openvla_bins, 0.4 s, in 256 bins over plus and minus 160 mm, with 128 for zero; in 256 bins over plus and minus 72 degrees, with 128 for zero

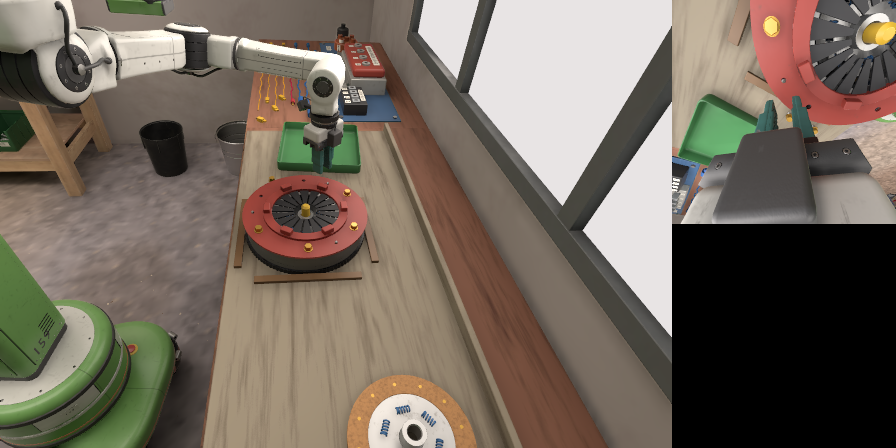R -36 -153 988, -6 73 68, -65 49 -58, 24. Base. Camera 696, 6 -73 -68

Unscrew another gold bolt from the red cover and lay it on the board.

167 155 106 124 181 177 65 128 128 128
